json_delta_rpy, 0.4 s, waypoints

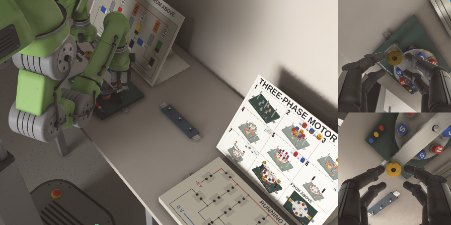R 413 -97 900, 0 0 -100, 83 55 1, 34, tips 18 -25 147, 18 25 147, -18 25 147, -18 -25 147. L 434 98 898, 0 -1 -100, 54 -84 0, 35, tips 19 25 147, 18 -25 146, -18 -25 147, -18 25 147. Base. Camera -352 -910 2005, 52 41 -75, 62 -78 0

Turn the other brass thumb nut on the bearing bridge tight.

{"right": {"position": {"x": 7.1, "y": 13.6, "z": -0.3}, "rotation": {"roll": -0.3, "pitch": 0.1, "yaw": 54.0}, "thumb": {"thumb_x": 0.0, "thumb_y": 0.1, "thumb_z": 0.0}, "index": {"index_x": 0.0, "index_y": -0.6, "index_z": -0.1}, "middle": {"middle_x": 0.0, "middle_y": -0.5, "middle_z": 0.0}, "ring": {"ring_x": 0.0, "ring_y": 0.6, "ring_z": -0.2}}, "left": {"position": {"x": 13.8, "y": -7.9, "z": -0.4}, "rotation": {"roll": 0.1, "pitch": 0.0, "yaw": 54.0}, "thumb": {"thumb_x": 0.0, "thumb_y": 0.8, "thumb_z": -0.1}, "index": {"index_x": 0.0, "index_y": -0.1, "index_z": -0.1}, "middle": {"middle_x": 0.0, "middle_y": -0.3, "middle_z": 0.1}, "ring": {"ring_x": 0.0, "ring_y": -0.1, "ring_z": 0.1}}, "base": {"forward": 0.0, "left": -0.1, "turn_left": 0.0}}
